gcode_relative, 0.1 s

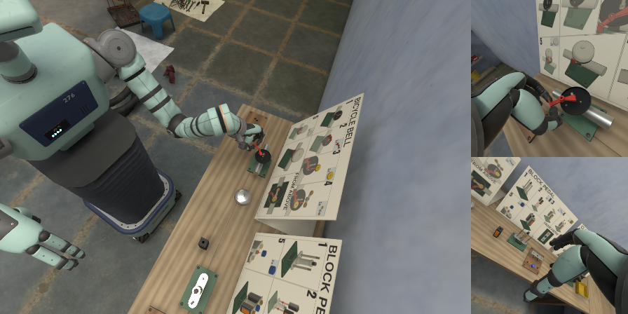R 458 -195 346, 0 0 -100, 100 0 0, 81, tips 13 -10 103, 18 89 104, 3 90 105. L 590 296 93, 32 -6 -94, -23 -97 -1, 4, tips 15 -26 91, 15 -49 92, 5 -37 56. Base. Camera 708 -102 751, -20 43 -88, 84 54 7

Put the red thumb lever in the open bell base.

T2 G91 G1 X0.0 Y0.0 Z0.0 A0.0 B0.0 C0.0 S0.4
